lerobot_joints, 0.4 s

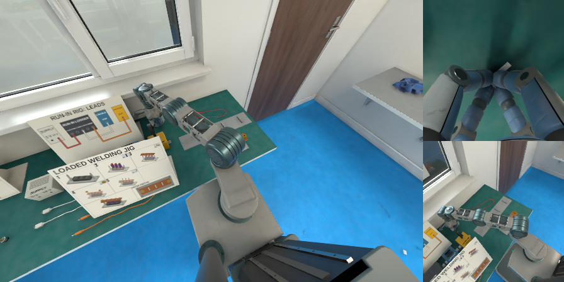R joints 4 -30 82 23 1 75 63, 720 228 25, 0 0 -100, 79 -61 0, 6, tips 0 -12 158, 10 0 159, 0 13 159, -11 0 158. Torso joints 544. Base. Head -23 57. Camera 4 136 772, 50 -21 -84, -39 -92 0
{"j1.pos": 3.9, "j2.pos": -29.9, "j3.pos": 81.9, "j4.pos": 23.5, "j5.pos": 0.6, "j6.pos": 74.8, "j7.pos": 63.2, "grip.pos": 4, "thumb_x.pos": 0.0, "thumb_y.pos": -12.1, "thumb_z.pos": 158.3, "index_x.pos": 10.5, "index_y.pos": 0.0, "index_z.pos": 158.5, "middle_x.pos": 0.0, "middle_y.pos": 12.7, "middle_z.pos": 158.5, "ring_x.pos": -11.0, "ring_y.pos": 0.0, "ring_z.pos": 158.1, "t1.pos": 544.1, "forward.pos": 0.0, "left.pos": 0.0, "turn_left.pos": 0.0, "pan.pos": -22.8, "tilt.pos": 57.3}

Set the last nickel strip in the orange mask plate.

{"j1.pos": 13.7, "j2.pos": -41.3, "j3.pos": 74.4, "j4.pos": 28.8, "j5.pos": 0.6, "j6.pos": 76.9, "j7.pos": 64.8, "grip.pos": 0, "thumb_x.pos": 0.0, "thumb_y.pos": -9.3, "thumb_z.pos": 157.4, "index_x.pos": 6.5, "index_y.pos": 0.0, "index_z.pos": 156.8, "middle_x.pos": 0.0, "middle_y.pos": 7.6, "middle_z.pos": 156.4, "ring_x.pos": -8.0, "ring_y.pos": 0.0, "ring_z.pos": 156.5, "t1.pos": 544.1, "forward.pos": 0.0, "left.pos": 0.0, "turn_left.pos": 0.0, "pan.pos": -22.8, "tilt.pos": 57.2}
